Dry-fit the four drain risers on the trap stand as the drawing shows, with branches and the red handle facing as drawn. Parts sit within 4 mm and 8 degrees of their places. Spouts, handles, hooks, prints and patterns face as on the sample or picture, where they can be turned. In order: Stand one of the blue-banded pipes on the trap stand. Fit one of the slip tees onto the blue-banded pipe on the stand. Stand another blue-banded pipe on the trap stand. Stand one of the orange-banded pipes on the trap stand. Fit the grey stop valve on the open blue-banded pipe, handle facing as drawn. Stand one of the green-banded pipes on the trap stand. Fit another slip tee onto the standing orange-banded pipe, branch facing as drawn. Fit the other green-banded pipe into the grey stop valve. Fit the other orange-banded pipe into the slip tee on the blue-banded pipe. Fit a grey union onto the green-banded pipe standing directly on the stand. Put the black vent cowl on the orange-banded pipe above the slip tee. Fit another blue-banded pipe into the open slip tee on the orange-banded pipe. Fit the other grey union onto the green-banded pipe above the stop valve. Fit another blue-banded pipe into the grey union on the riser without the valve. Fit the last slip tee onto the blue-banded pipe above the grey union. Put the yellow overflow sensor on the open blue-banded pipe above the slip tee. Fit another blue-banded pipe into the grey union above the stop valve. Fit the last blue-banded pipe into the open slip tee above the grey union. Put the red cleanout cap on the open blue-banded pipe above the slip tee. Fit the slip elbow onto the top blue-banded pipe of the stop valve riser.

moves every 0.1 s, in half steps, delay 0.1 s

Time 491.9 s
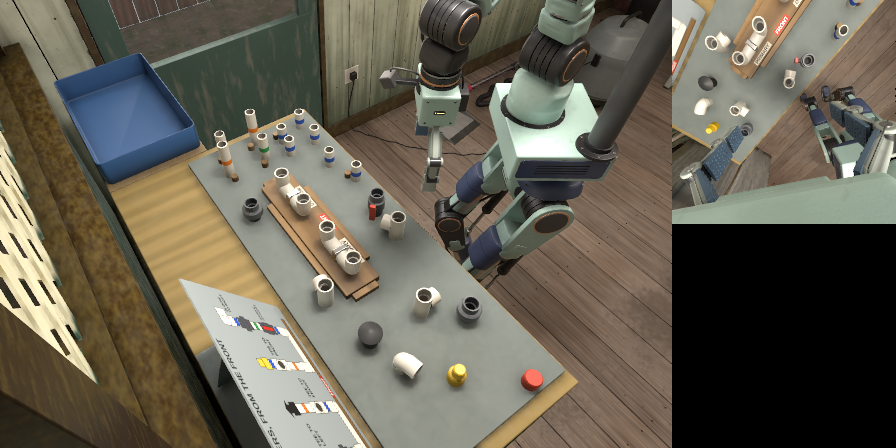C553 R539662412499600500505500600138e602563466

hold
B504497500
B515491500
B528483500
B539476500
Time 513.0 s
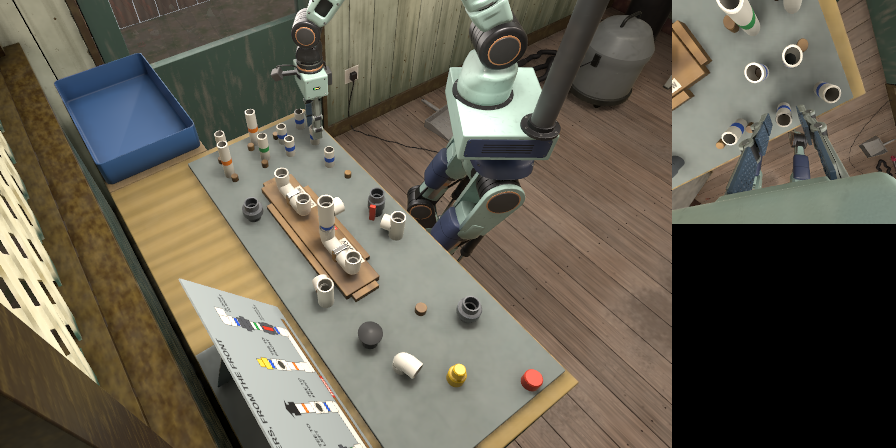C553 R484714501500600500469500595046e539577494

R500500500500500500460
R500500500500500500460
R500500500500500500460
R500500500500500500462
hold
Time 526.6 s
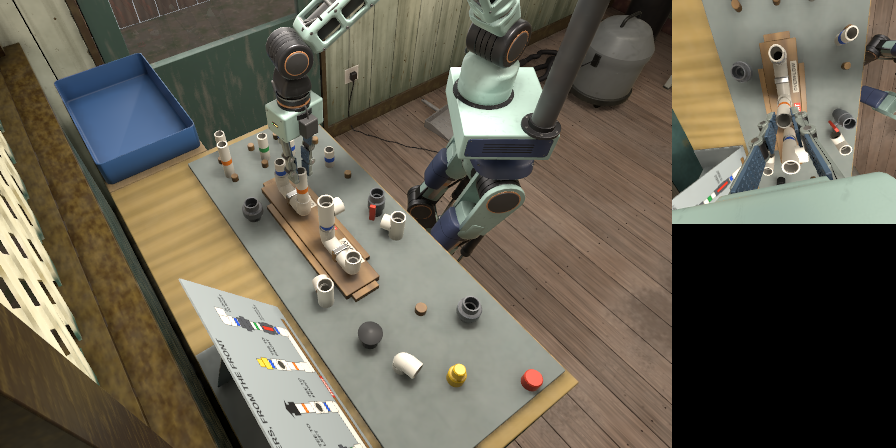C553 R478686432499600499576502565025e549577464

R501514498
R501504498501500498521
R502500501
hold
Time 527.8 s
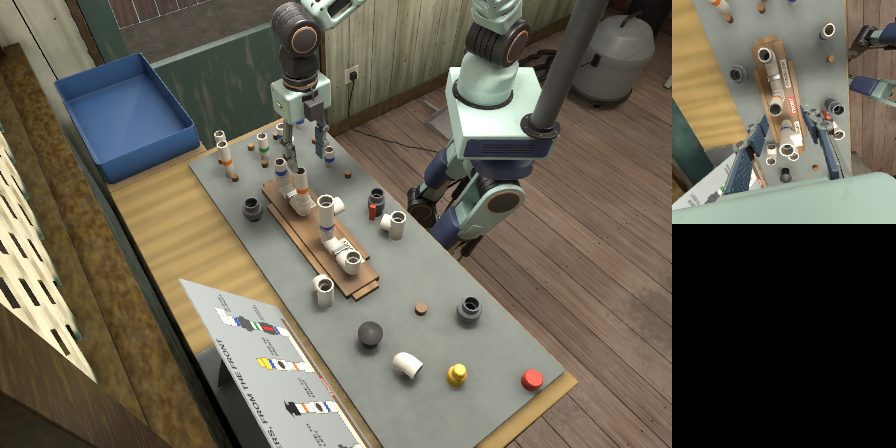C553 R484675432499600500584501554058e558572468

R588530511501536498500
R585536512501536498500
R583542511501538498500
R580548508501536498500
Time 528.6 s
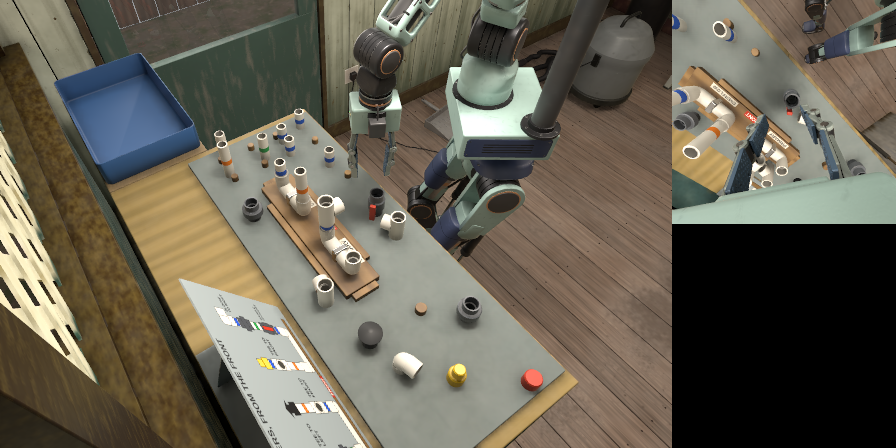C553 R518691436499600500600501502058e573565474

R510534500501514498500
hold
hold
hold
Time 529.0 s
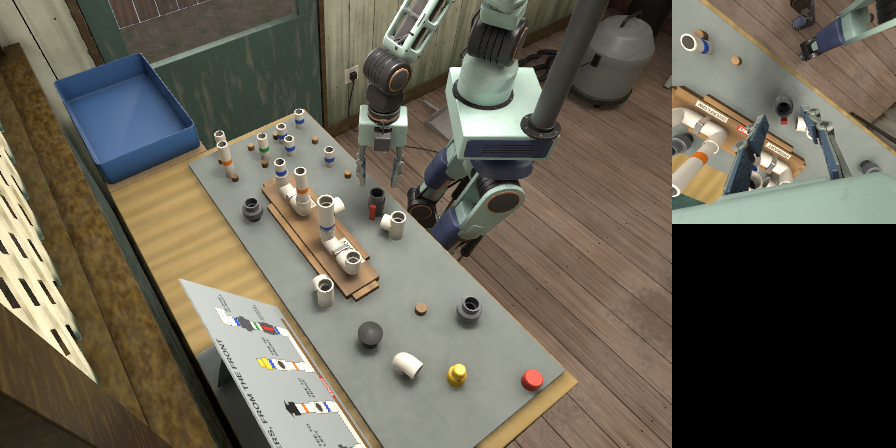C553 R522699436500600500600500491058e572566471

R499520502
R499540502499500502500
R499548502
R502542501
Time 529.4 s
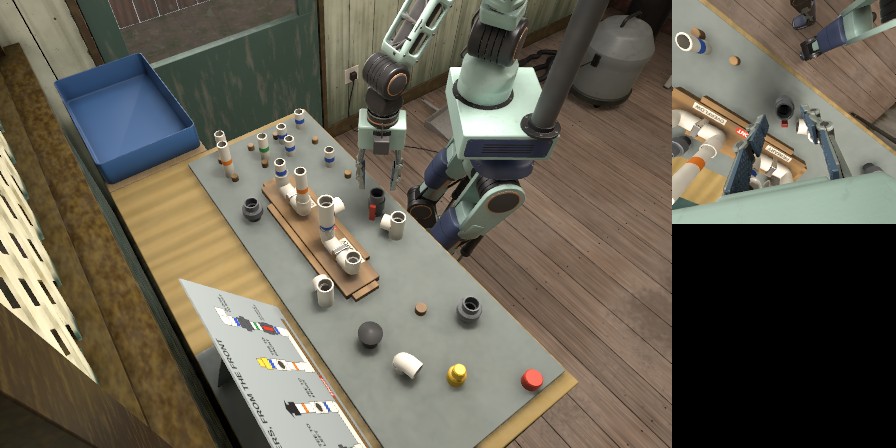C553 R521704437500600500600500491058e569568467

R502532501
R500522500
hold
R500502500
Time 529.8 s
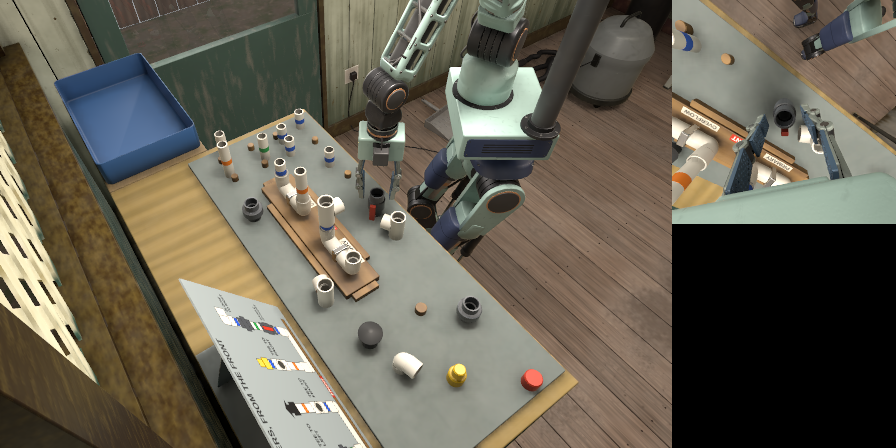C553 R521710437499600500600501491058e566570464

hold
R500500500500500500460
R500500500500500500460
R500500500500500500460
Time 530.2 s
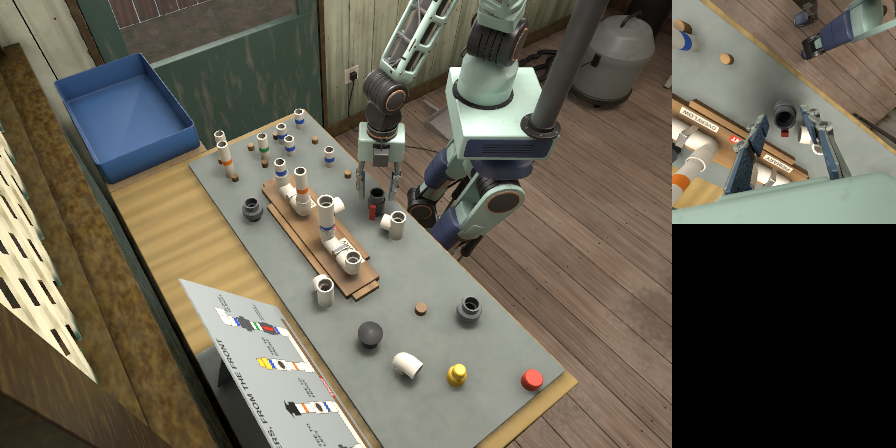C553 R521711437499600500600501491047e566570464

R500500500500500500460
R500500500500500500466
hold
hold
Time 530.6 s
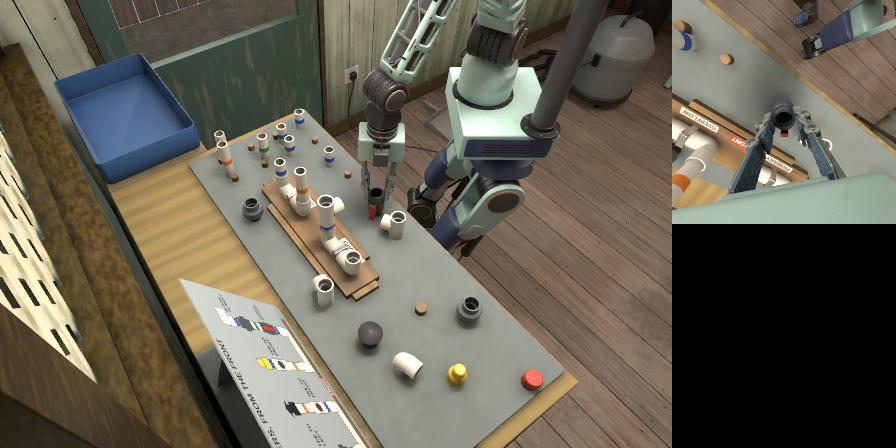C553 R521711437499600500600501491033e566570464

hold
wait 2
R500476500500494500500
R500452500500488500500
R497448500500478500500
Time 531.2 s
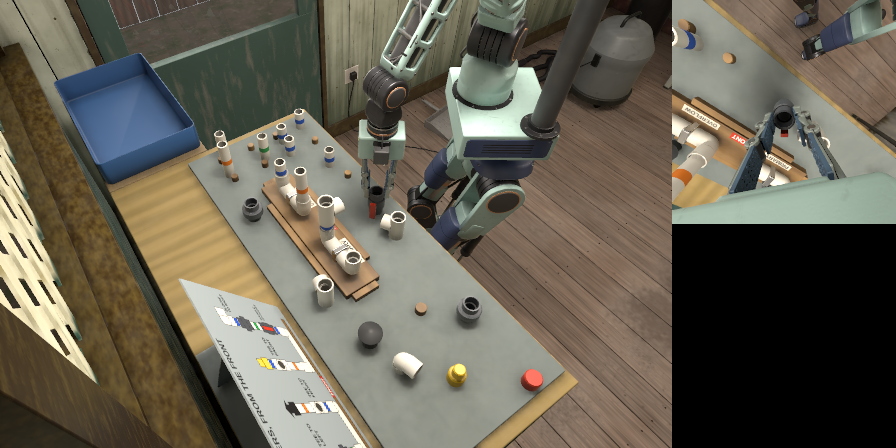C553 R522706437499600500600501495033e568568467

R492458501500468500500
R483466503500462500500
R481468506500460500500
R478470506500462500500
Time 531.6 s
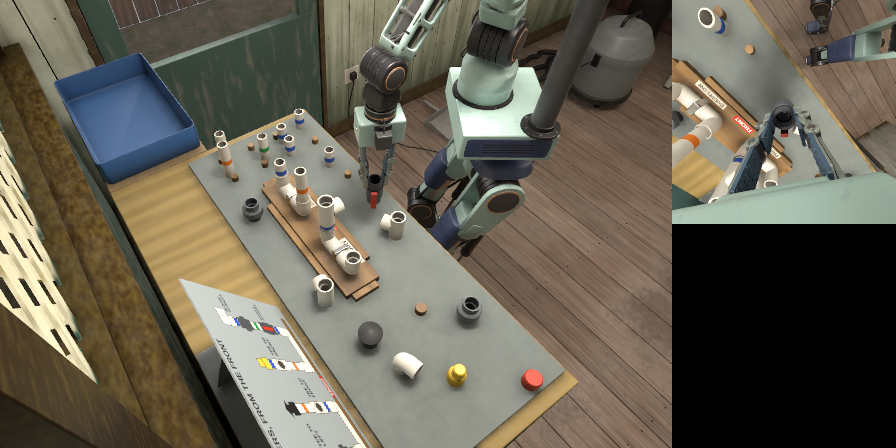C553 R519698437499600499598501518033e570566472

R475474507500462500500
R471476506500462500500
R470478508502462501500
R470478508502462501500
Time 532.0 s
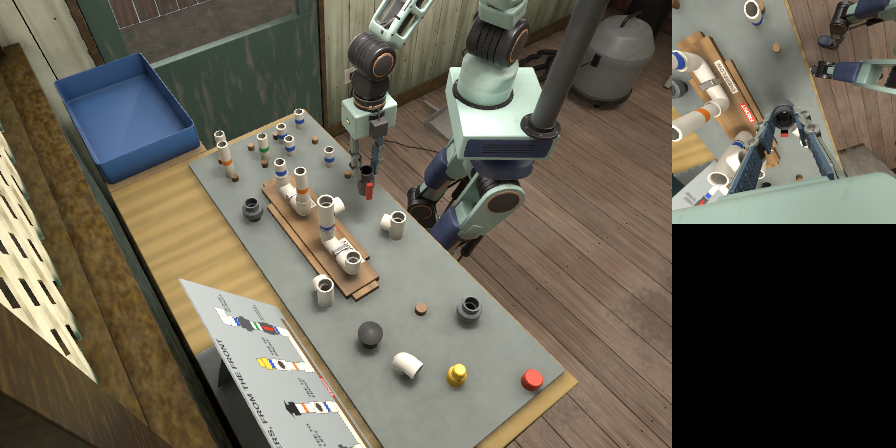C553 R513692439499600500588501548033e570565475

R470480508500462500500
R467480508500462500500
R467482508500462500500
R467482508500462500500
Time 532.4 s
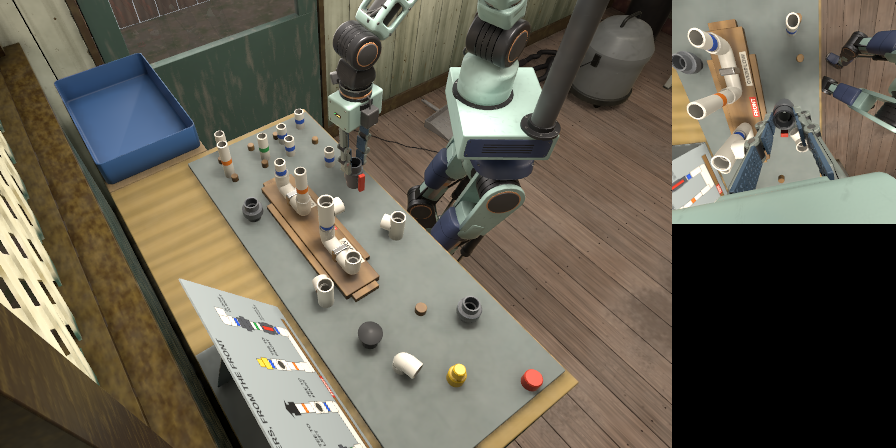C553 R506688441499600500570500571033e567566476

R467484508500462500500
R469484509500462500500
R466484510500462500500e489504495
R466486510500462500500
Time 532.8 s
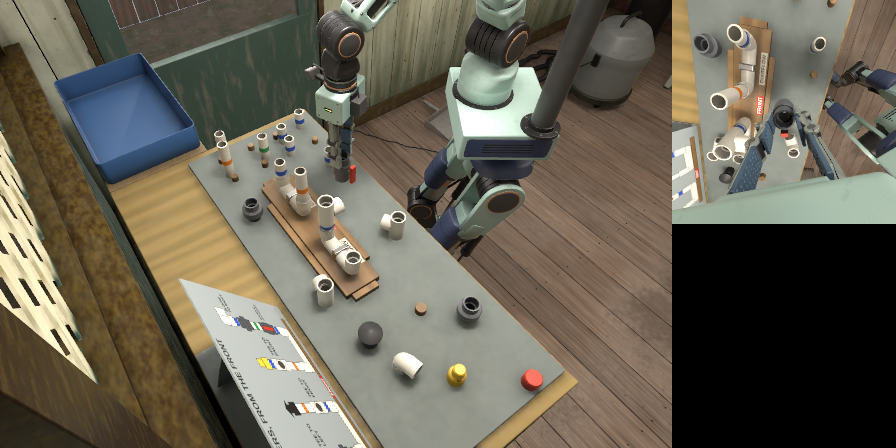C553 R500685443500600500550500587033e565566477

R465486507502462501500
R466486510502462501500
R464486509499460502500
R466486510499462502500
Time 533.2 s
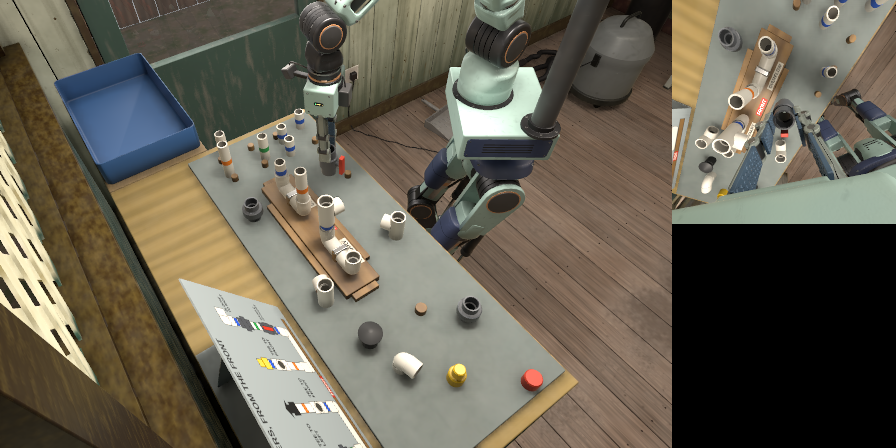C553 R491681445499600500519500598033e561568476

R466486510500462500500
R464486509500462500500
R464488509500462500500
R466488510500462500500
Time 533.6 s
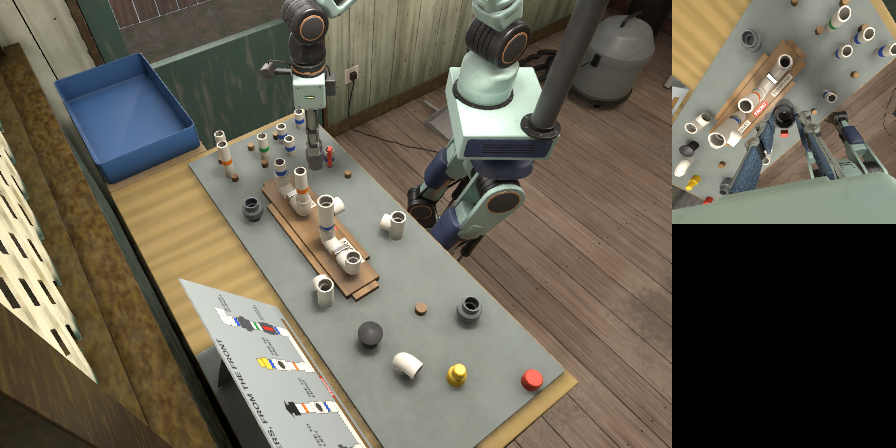C553 R484678447500600500491500600033e556569477

R466488510500462500500
R464488509499462502500
R466488510500462503500
R466490510502462501500
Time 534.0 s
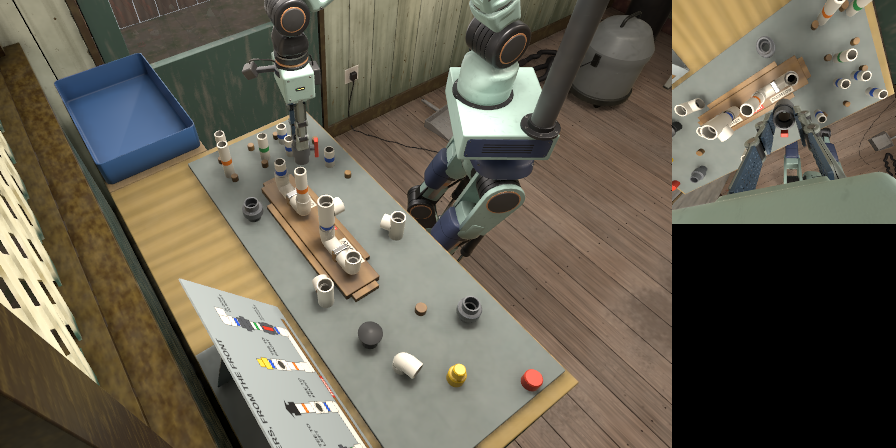C553 R477676449499600500466500594033e553571478

R464490509500462500500
R463494510500462500500
R463496510500462500500
R467502508500462500500
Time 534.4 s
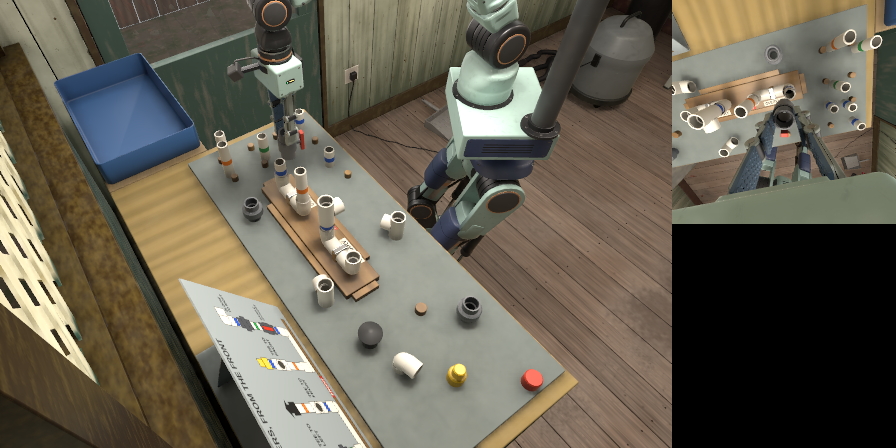C553 R468674452500600500438500578033e546574479

R471508506499464502500
R482508504499478502500
hold
hold
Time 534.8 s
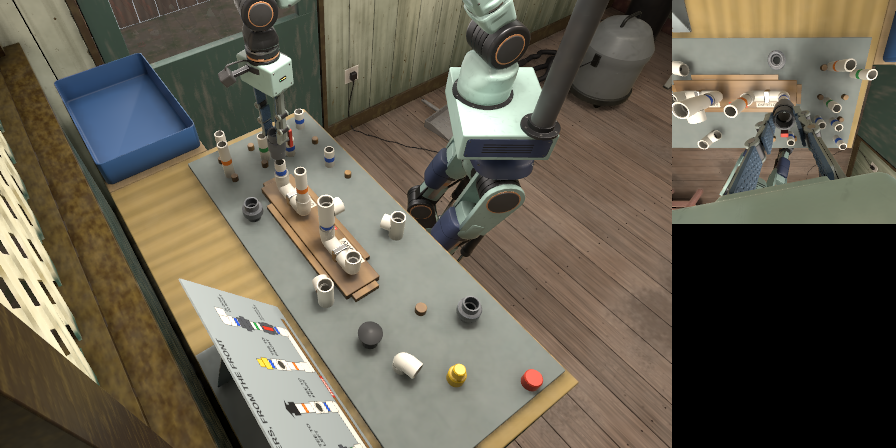C553 R464676453499600500425500567033e543576480

hold
R501512498501502498500
R501524498
R501526498
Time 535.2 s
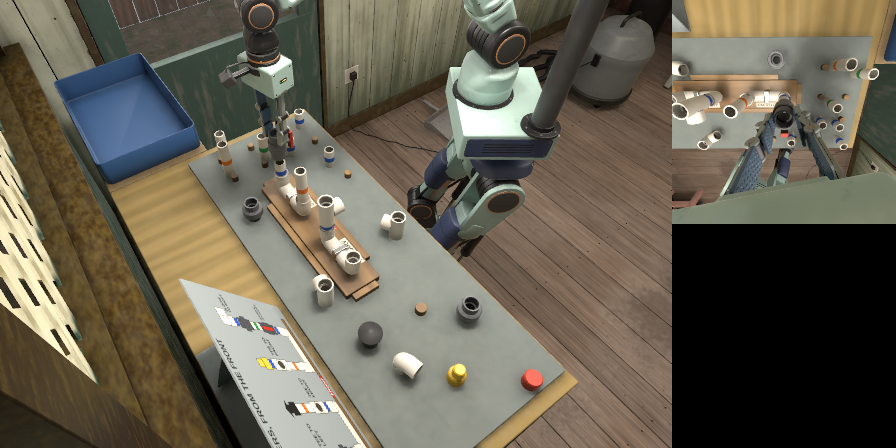C553 R464678452500600500426500567033e542577479

R501518498
R501514498
R500514500
R500516500
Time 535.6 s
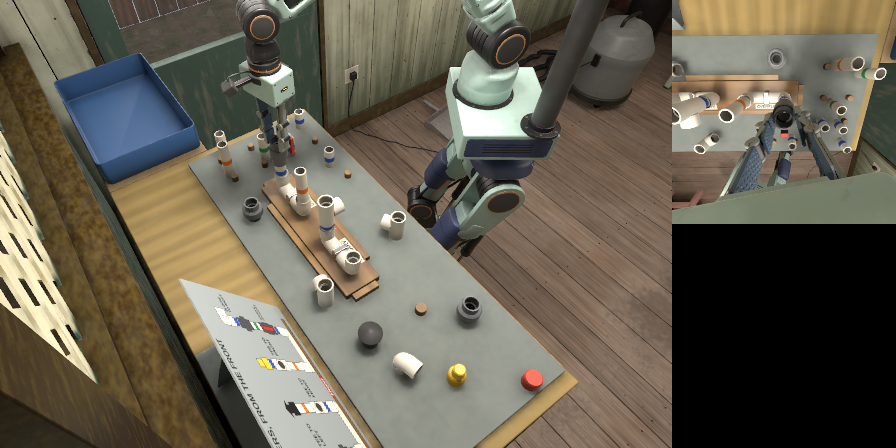C553 R465681452500600500426500567033e541578479

R500518500
R500526500
R502530501
R502534501
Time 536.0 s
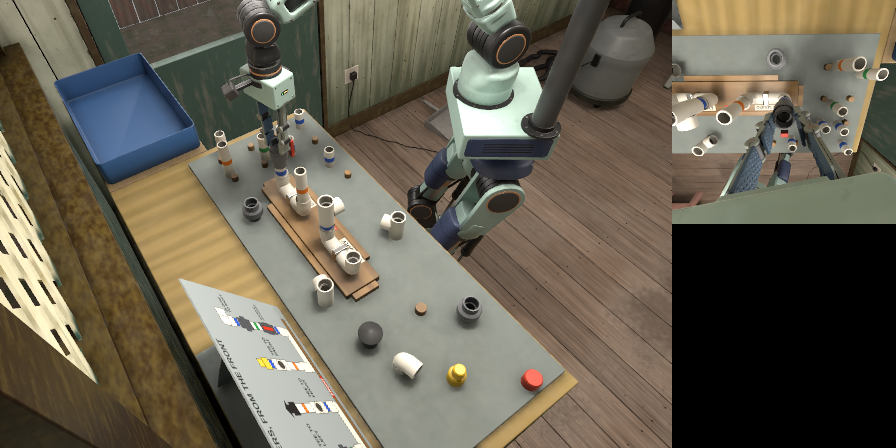C553 R464683452499600500426499567033e540578478

R502538501
R502540501
R502538501
R503532500
